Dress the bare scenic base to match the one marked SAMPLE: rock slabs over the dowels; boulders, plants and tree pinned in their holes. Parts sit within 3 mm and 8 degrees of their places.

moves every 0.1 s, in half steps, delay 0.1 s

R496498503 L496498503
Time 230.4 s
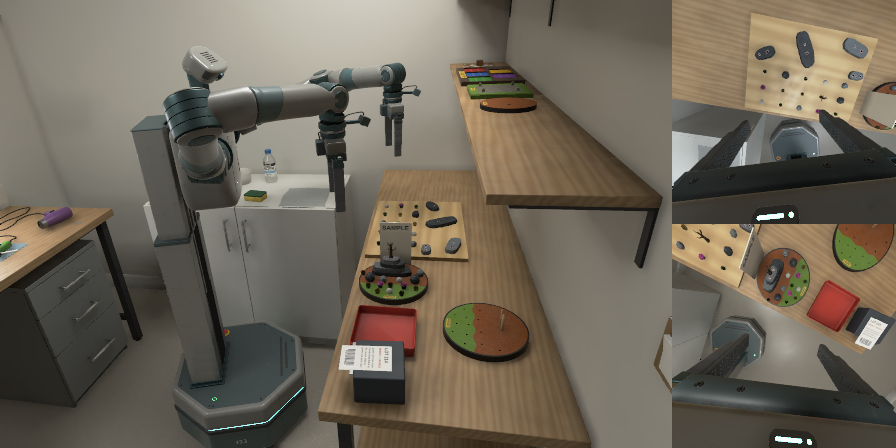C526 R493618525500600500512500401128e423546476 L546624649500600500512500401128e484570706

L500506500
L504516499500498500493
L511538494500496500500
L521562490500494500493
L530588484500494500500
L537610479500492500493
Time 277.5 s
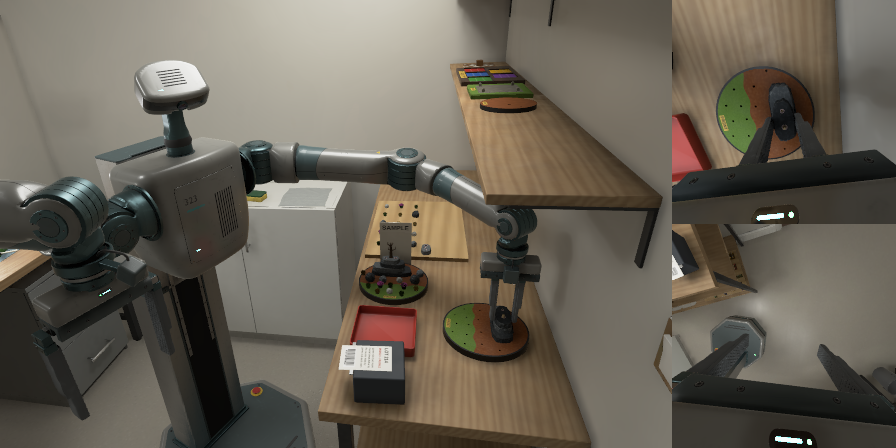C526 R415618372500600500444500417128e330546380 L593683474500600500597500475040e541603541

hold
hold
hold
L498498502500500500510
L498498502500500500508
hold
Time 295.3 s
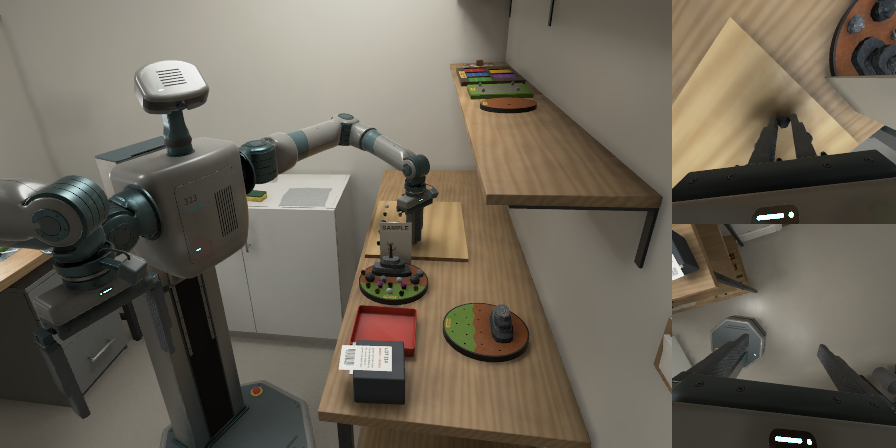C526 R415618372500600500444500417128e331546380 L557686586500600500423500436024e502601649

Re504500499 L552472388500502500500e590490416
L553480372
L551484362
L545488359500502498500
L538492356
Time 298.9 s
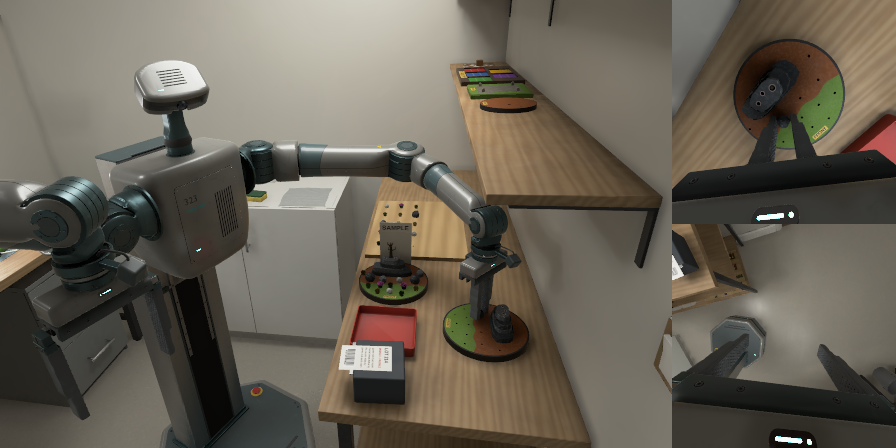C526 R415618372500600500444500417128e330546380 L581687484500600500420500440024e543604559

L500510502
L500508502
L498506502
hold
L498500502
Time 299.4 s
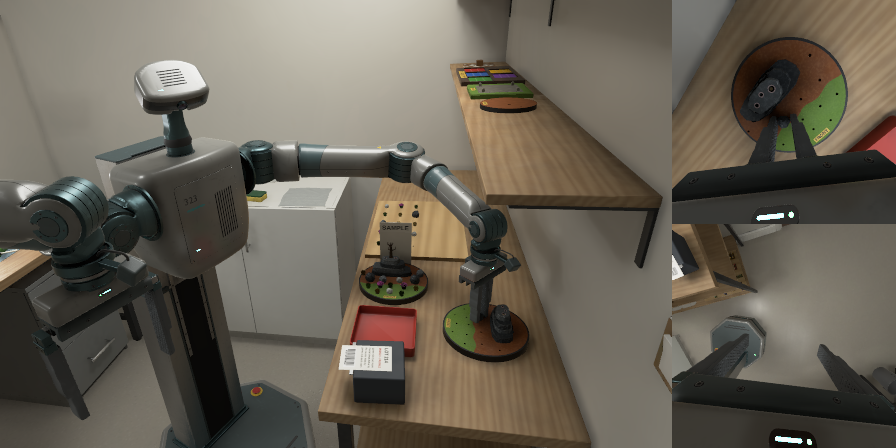C526 R415618372500600500444500417128e330546380 L581689484500600500420500440024e543604558

hold
hold
L498498502500500500510
L498498502500500500505
hold
hold
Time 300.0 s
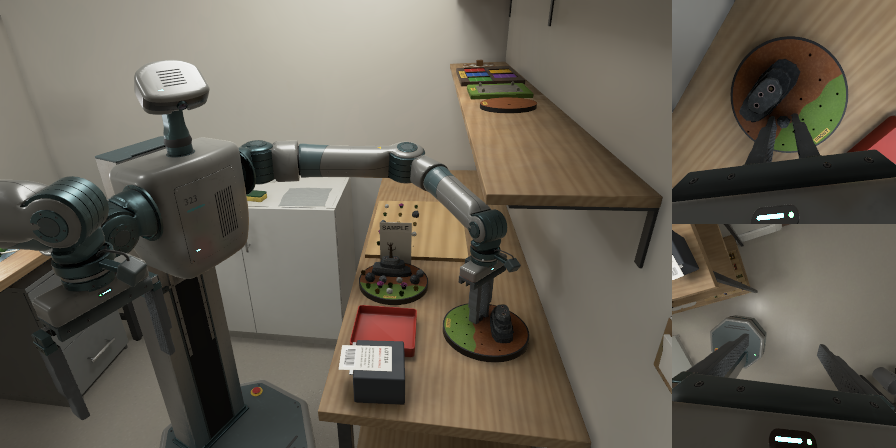C526 R415618372500600500444500417128e330546380 L581690484500600500420500440029e543605559

L498490502
L498478502
L499456506
L500434512
L500424535498502500500
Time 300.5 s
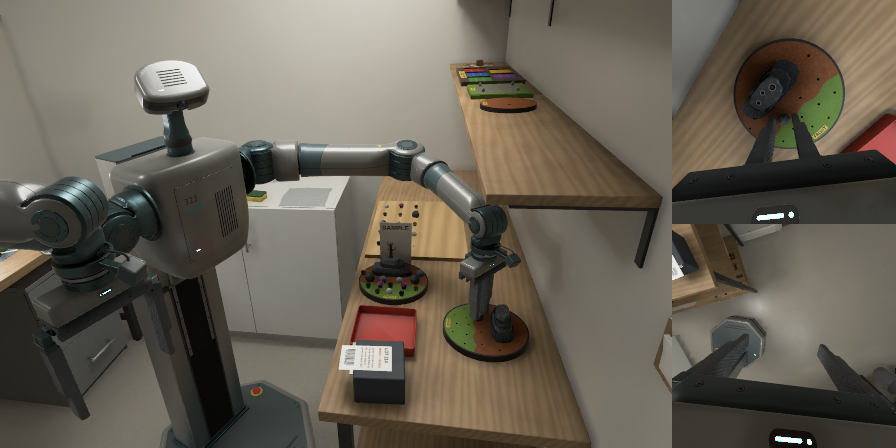C526 R415618372500600500444500417128e330546380 L581685484500600500420501440029e543603559

L499426569e502462563
L498442606500504502500e496464596
L497462635500504502500
L494480650500506502503
L490494654500508500500
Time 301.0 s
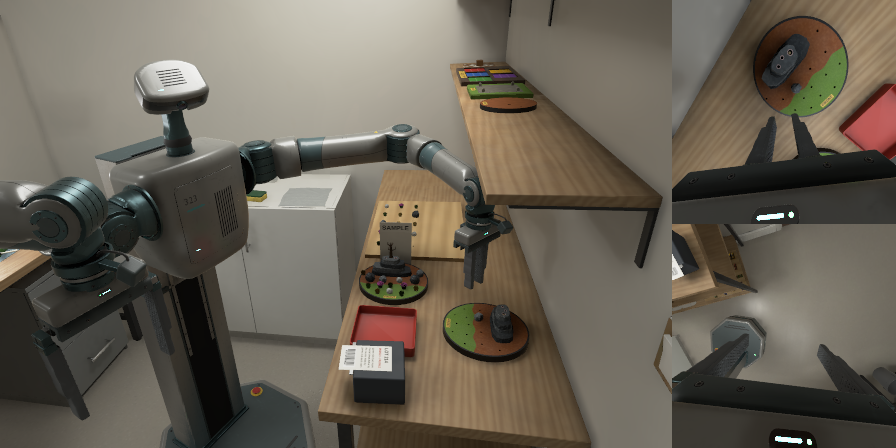C526 R415618372500600500444500417128e330546380 L581673502500600500418500442029e543596575

L485502656500510500500
L479508657500510500500
L472510656500510502505e453506627
L468512655500508502500e444506626
L461512652502508502504e435504622
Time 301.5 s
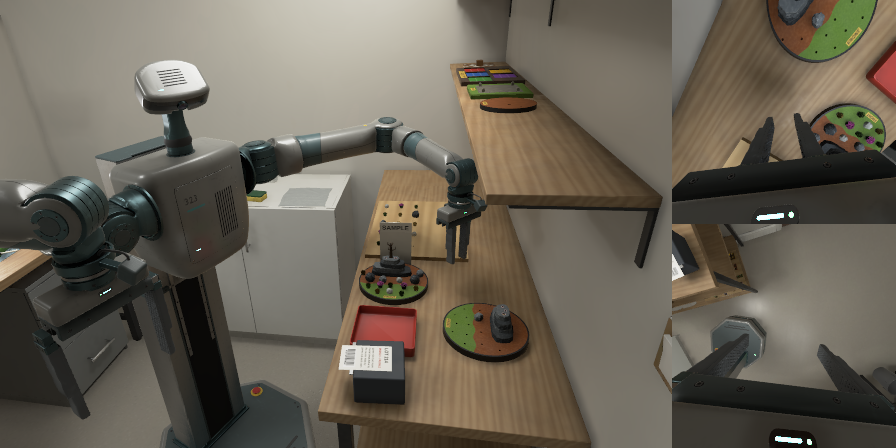C526 R415618372500600500444500417128e330546380 L577674535500600500415500448037e535597606

L453512651502510500500
L444514647500510500500
L435512642500510502500
L424512636500508502500
L415512630502508502500
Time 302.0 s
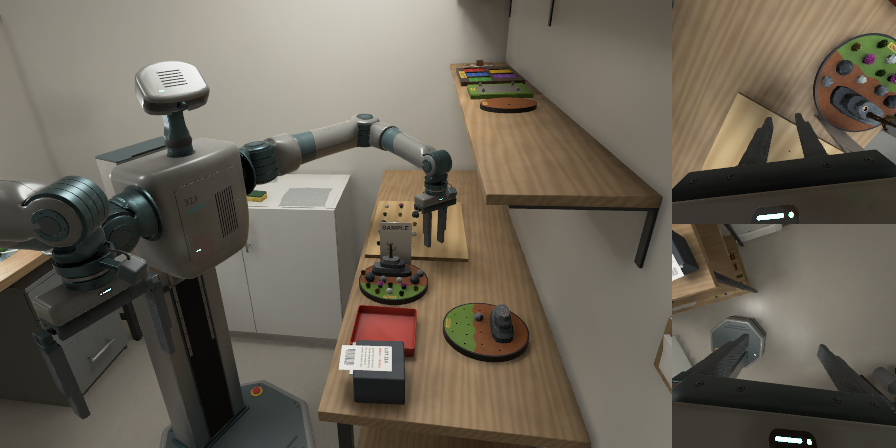C526 R415618372500600500444500417128e330546380 L566677566500600500411500454041e518599633

L406512617500508500500
L400514604
L404516585500504500500
L414516563
L434518541502502502500
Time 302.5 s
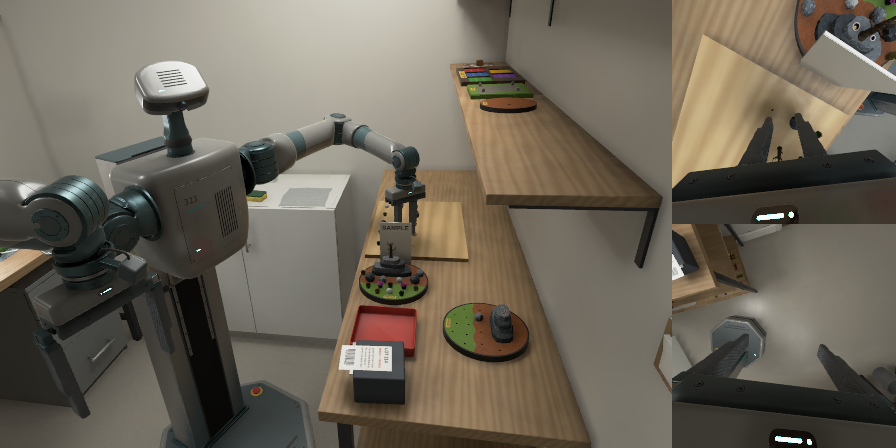C526 R415618372500600500444500417128e331546380 L547680589501600499409500458041e495601654

L458520524
L478518512
hold
hold
hold
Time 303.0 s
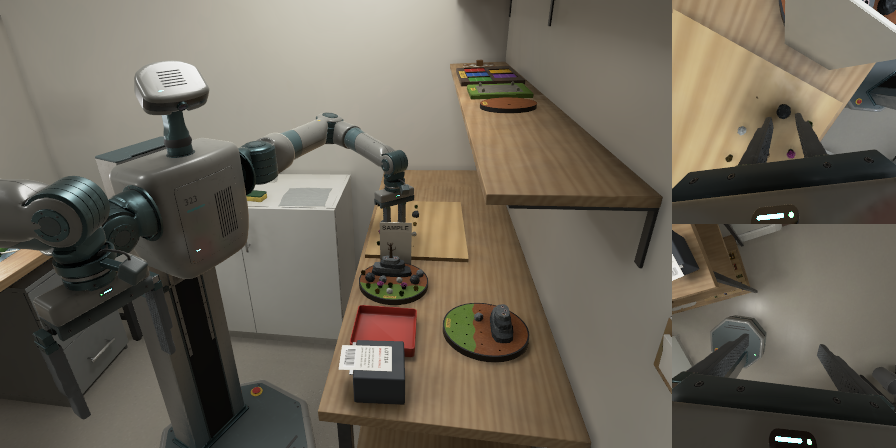C526 R415618372500600500444500417128e331546380 L540684593500600500409500459041e487601658

hold
hold
hold
L498498498
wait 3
L499508496
L500518492500500500496
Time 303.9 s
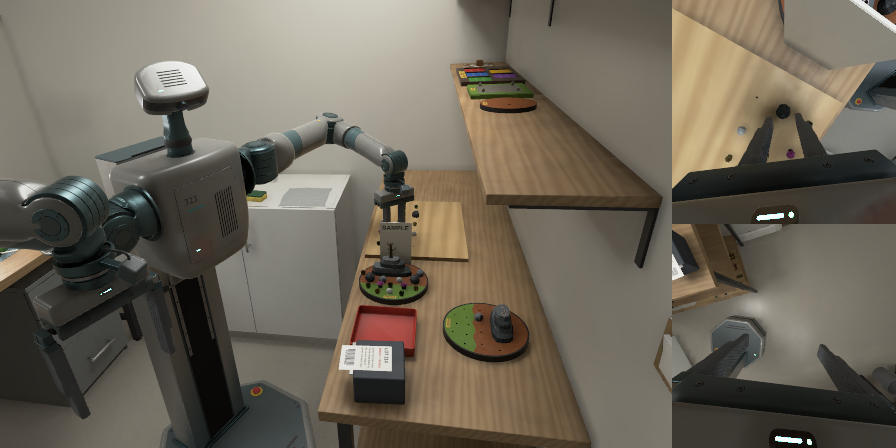C526 R415618372500600500444500417128e331546380 L540684593500600500409500458041e487601658

L502526489
L504528489
L502524489
L501518494
hold
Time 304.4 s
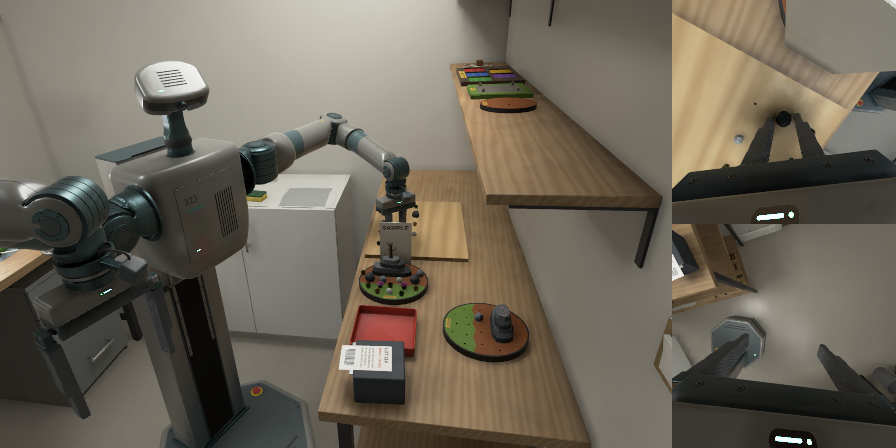C526 R415618372500600500444500417128e331546380 L541690591500600500409500458037e490601657

L500504498500500498496
hold
L498500498500500500496
hold
L498498500498500500496
